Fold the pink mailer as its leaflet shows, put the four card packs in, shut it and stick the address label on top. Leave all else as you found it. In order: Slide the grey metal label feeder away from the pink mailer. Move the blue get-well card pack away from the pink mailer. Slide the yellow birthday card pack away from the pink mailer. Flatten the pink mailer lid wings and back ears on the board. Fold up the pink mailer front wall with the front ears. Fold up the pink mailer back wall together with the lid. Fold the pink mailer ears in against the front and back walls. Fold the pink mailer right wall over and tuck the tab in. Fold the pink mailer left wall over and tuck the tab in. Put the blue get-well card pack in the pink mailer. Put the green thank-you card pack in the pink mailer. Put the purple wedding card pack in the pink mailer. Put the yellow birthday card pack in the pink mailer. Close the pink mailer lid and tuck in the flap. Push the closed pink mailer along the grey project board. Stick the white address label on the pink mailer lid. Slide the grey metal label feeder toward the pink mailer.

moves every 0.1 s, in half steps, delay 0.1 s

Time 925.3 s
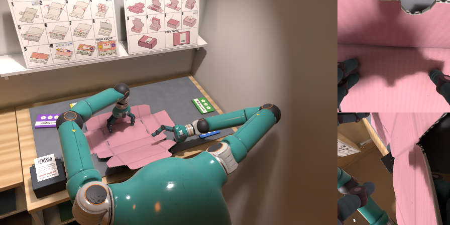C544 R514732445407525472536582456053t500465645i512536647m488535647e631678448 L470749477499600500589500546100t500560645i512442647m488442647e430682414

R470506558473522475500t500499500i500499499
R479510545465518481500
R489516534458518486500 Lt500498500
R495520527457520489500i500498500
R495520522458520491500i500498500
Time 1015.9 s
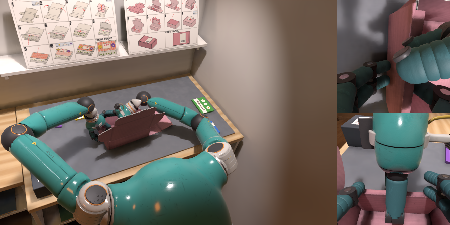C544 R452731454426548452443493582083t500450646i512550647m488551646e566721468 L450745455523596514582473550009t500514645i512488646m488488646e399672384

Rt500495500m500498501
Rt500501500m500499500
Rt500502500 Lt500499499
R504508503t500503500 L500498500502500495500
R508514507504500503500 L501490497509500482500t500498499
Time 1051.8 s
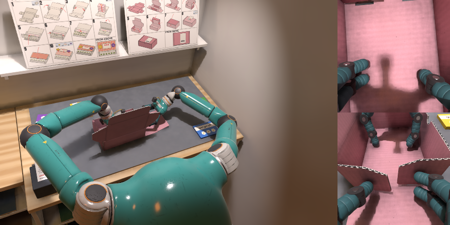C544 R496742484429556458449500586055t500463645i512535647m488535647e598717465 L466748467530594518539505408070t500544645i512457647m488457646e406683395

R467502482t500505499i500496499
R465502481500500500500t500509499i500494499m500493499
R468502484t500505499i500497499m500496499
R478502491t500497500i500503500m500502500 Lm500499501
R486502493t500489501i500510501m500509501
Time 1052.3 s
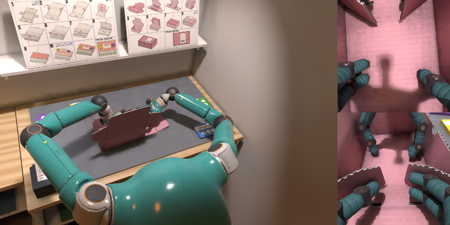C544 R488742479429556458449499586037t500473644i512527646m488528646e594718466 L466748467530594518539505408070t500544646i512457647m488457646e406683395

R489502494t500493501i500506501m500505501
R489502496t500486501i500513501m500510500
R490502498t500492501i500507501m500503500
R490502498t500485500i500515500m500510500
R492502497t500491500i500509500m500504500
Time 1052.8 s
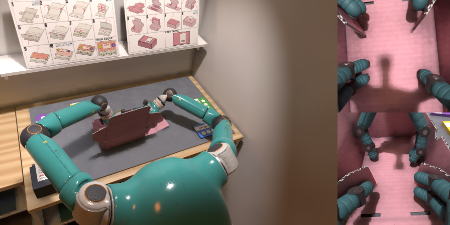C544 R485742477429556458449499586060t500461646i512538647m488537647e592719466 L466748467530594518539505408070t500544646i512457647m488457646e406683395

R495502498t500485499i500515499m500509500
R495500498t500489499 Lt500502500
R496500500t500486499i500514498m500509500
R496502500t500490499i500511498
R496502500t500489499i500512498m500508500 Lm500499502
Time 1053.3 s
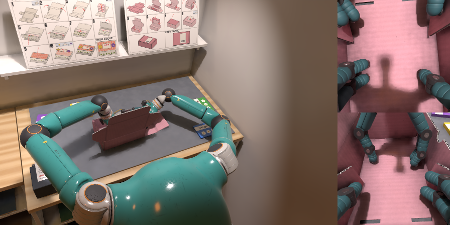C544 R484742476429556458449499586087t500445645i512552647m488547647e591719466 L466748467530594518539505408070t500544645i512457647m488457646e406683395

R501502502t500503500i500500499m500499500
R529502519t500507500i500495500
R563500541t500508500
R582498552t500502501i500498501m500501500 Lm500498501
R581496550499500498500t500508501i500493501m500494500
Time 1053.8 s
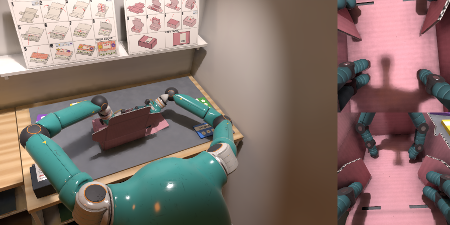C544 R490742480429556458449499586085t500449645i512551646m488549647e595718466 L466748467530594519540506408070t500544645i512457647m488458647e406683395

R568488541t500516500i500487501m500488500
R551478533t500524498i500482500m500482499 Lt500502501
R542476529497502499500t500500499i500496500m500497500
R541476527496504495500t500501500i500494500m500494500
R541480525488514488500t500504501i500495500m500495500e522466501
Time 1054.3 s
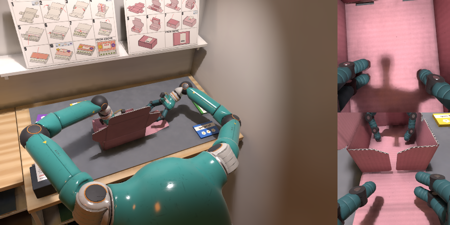C544 R507738490429556458450500586053t500467645i512537647m488536647e603714464 L466748467530594518540505408070t500544645i512457647m488457647e406683395

R539482526479526479500t500505500i500490500m500495500
R535488523473534471500t500505500i500495500m500495500
R529494519469538468500t500504500i500494500m500495500
R526498517468542464500t500506499i500497499m500496499 Lm500497501
R522502514468542464500t500503500m500497500
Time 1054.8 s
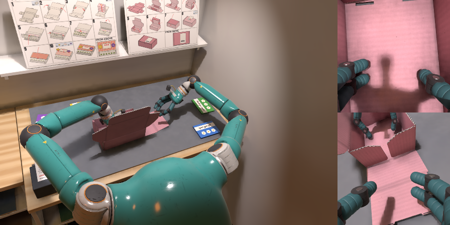C544 R517734496431563464474526593046t500468646i512531647m488531647e608705464 L466748467530594518540505408070t500544646i512457647m488457647e406683395

R519502513468542464500t500507499i500494499m500494499 Lm500497501
R515504513469540468500t500499500i500499500m500499500 Lm500497500
R509504509482526480500t500499500
R504504505494510492500
hold
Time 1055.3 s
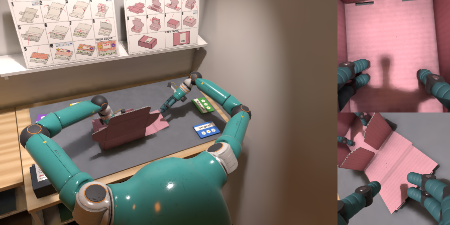C544 R522734499440573468517551584037t500472645i512526646m488527646e609698465 L466748466530594518539505408070t500544646i512457647m488457647e406683395

Ri500501500
R499502503496502497500
R504504505487518486500t500504500i500497500m500498500
R508508507477536471500t500501500i500499500m500499500
R511514508476546463500t500505499i500496500m500496500
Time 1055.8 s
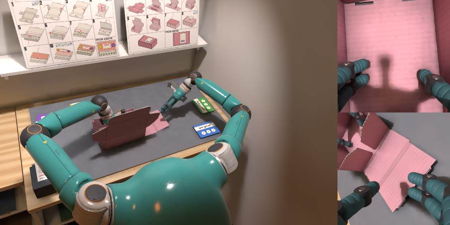C544 R523735499441575469525553581038t500472645i512527646m488527646e609698465 L466748466530594518539505408070t500544646i512457647m488457646e406683395

R507520506478548462500t500499500i500500501m500500501
R504528503482548462500
R498530501486546465500i500501500m500501500
R497520499492528477500
R498508501496510491500 Lm500497501
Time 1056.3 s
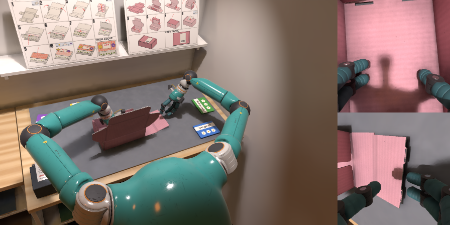C544 R525740500457587476572549549036t500473645i512526647m488526647e606694466 L466748466530594518539505408070t500544646i512457647m488457646e406683396

R501502502499502498500
hold
Lm500498502
R496504502499500503500 Lt500503501
R488518499494500510500
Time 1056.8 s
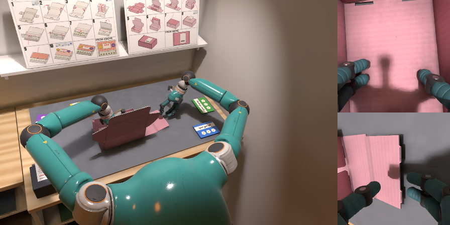C544 R525741500460589476576547545036t500473645i512526647m488526646e606693467 L466748466530594518539505408070t500544646i512457647m488457646e406683396

R478530495489500519500 Lt500503500
R478522495485500525500 Lm500497501
R486506493482500528500
R493492499481500531500
R495488498480498534500
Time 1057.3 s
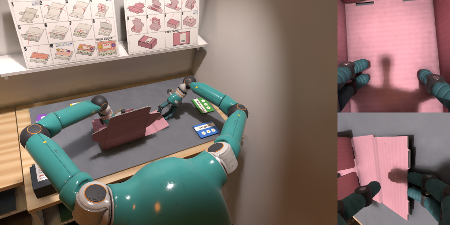C544 R521745499445577468567563539038t500473645i512528647m488528646e606700466 L466748467530594518540505408070t500544645i512457647m488457647e406683395

R491490495480498534500i500497500m500497500
R491494495482500528500
R486500493489500519500i500499500m500499500e499514498
R478508491
R483508492
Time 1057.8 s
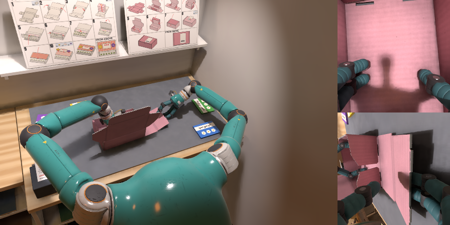C544 R519742497428555458548583528037t500473645i512526647m488526647e607706464 L466748467530594519540506408070t500544645i512457647m488457647e406683395

Lt500503501
R499502503 Lm500496500
hold
hold
hold
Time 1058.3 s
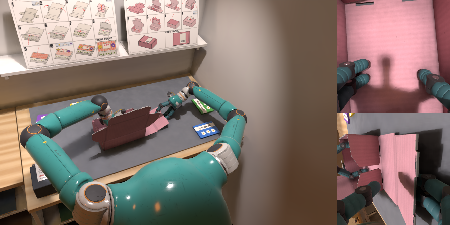C544 R516742496428555457547584528037t500473645i512526647m488526646e607707465 L466748466530594518539505408070t500544645i512457647m488457647e406683395

hold
R500502504
hold
hold
hold
R501504502502500495500t500504500i500495500m500495500
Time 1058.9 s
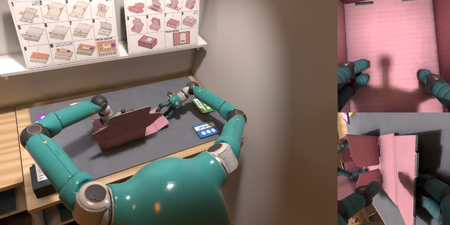C544 R516742496428555457547584528037t500473645i512526647m488526646e606707465 L466748466530594518539505408070t500544646i512457647m488457646e406684395

R504508503505500491500
R504508505507500488500t500504500i500495500
R504508503507500488500t500504500i500495500m500495500
R503506501506500490500t500504500i500495500m500495500 Lm500497501
R503506501504500494500t500504500i500495500m500495500
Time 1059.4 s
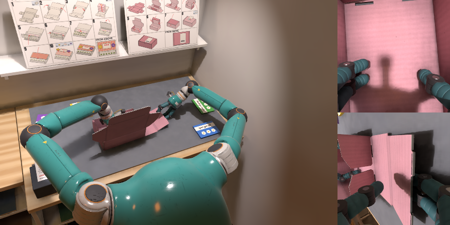C544 R517744496433563460554578532026t500478645i512521647m488521647e607704465 L466748466530594518539505408070t500544646i512457647m488457646e406684396

R501502502502500495500t500504500i500494500m500495500
Rt500504501i500494500m500495500
R498500501501500497500t500504501i500494500m500495500 Lm500497502
Rt500504500i500499499m500495500 Lt500504501
Rt500506500m500495500
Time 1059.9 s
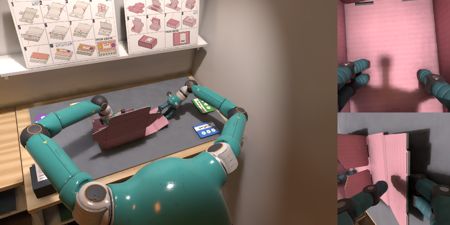C544 R518744496436566462557575534014t500484646i512514647m488514647e607703465 L466748467530594518539505408070t500544646i512457647m488457646e406684395

R496498502501500497500t500506500m500494500 Lt500504500m500496501
R490488498510500484500t500505500i500501500m500499500
R481476491518500472500t500506499
R474468488521500466500m500498499
R472468487521500464500t500505498i500497499m500492498
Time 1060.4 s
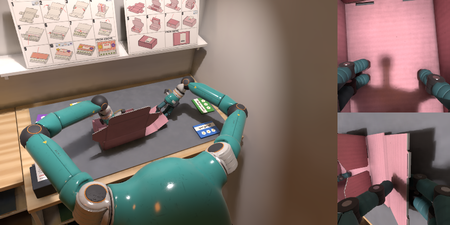C544 R515741495446578468567563540006t500491645i512515646m488513648e605699466 L466748467530594518540505408070t500544645i512457647m488457647e406683395

R468464484521500464500t500510495i500491497m500486495
R462458480521500464500t500516491i500486494m500481492
R453450476521500464500t500516490i500487494m500482491
R447448472520500466500t500516491i500488495m500481492 Lm500495501
R441454468516500473500
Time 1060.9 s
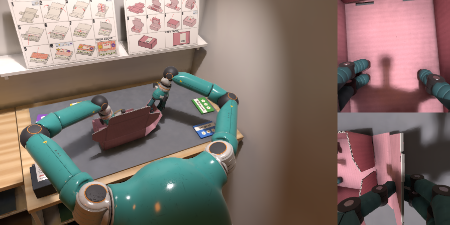C544 R507730490476596486582528549000t500496643i512511645m488510647e592688472 L466748467530594518540505408070t500544645i512457647m488457647e406683395

R437462465512500479500m500482492
R439466465508500485500
R448470469505500491500t500512493i500492497m500486494 Lt500503501
R480478490502500499500t500505497i500497499m500495498
R514488511496500506500t500500499i500501500m500501500
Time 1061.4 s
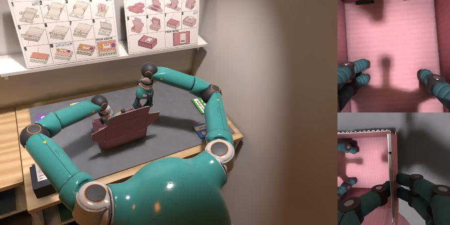C544 R493722481491599494585511551000t500495644i512510645m488510647e571681474 L466747467530594518539505408070t500545645i512457647m488458647e406683395

R535498523492500515500t500499500i500502500m500502500
R541510527488500521500t500501499i500500499m500499499 L499524498498500501500
R548522531483500526500t500500499i500501499m500500499 Lm500495500
R554530534481500529500t500497500i500503500m500502500
R554538534480500532500t500484501i500514501m500513499
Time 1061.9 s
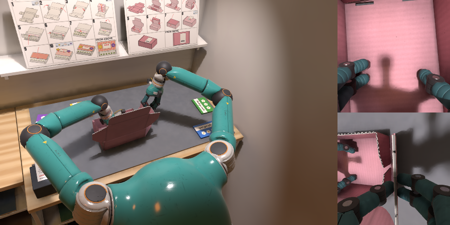C544 R503723487474595485582531549002t500493644i512512645m488512647e584684473 L466748466530594518539505408070t500544646i512457647m488457647e406683395

R550534532481500531500t500489501i500507501m500507499e576526478
R551492533486500522500t500485501i500513501m500510499
R551452533492500515500t500494501i500504501m500503500 Lm500495501
R547474529490500516500t500488501i500512501m500510501
R542518524487500519500t500488500i500510500m500511500
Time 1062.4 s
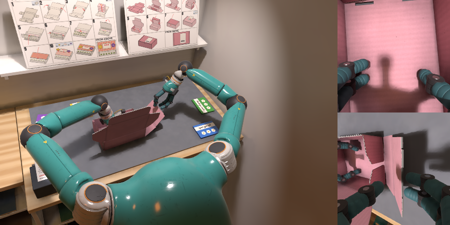C544 R516721495453584473572554544029t500477645i512525646m488522646e601688469 L466748466530594518539505408070t500544646i512457647m488457646e406683396

R540542523485500520500t500490500i500507500m500510500
R538544524486500522500
R533548522486500522500
R526556517487500519500
R505568502491498513500
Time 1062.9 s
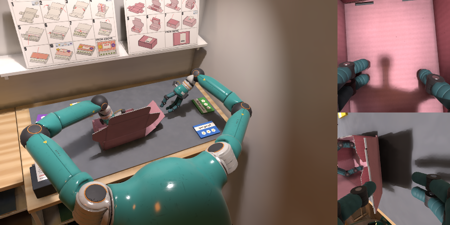C544 R526731501438569463559573535049t500466646i512533646m488533647e609695465 L466748466530594518539505408070t500544646i512457647m488457646e406683396

R485574492496498506500 Lt500503500
R483550492499500503500
hold
hold
hold
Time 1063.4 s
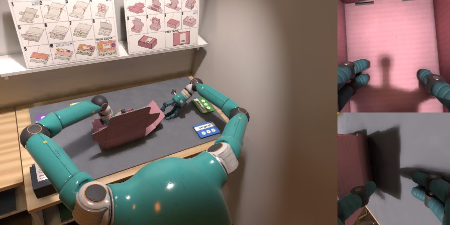C544 R524743500434564461555576533049t500466646i512533646m488533647e608703464 L466748467530594518539505408070t500544645i512457647m488457646e406683396

R477472489t500496500i500504500m500504500
R452442474
R438434467501502497500t500495500i500505500m500505500 Lt500502501
R433442465503502496500m500503500
R428456461e476480514
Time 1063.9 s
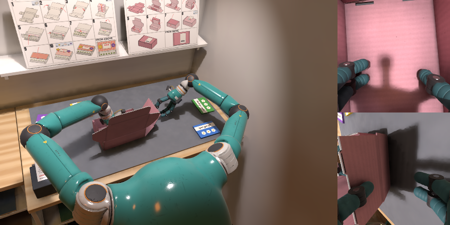C544 R514732494435566462557575533057t500463645i512537646m488537647e607699466 L466748467530594518539505408070t500544645i512457647m488457646e406683396

R425472458501500497500t500497500i500502500m500502500e469488514
R421492455502500495500t500497500e461498516
R420508456504500494500t500503500i500496500m500496500e453500518
R431522462506500489500i500497500m500497500
R447532472509500482500t500508499i500494499m500494499
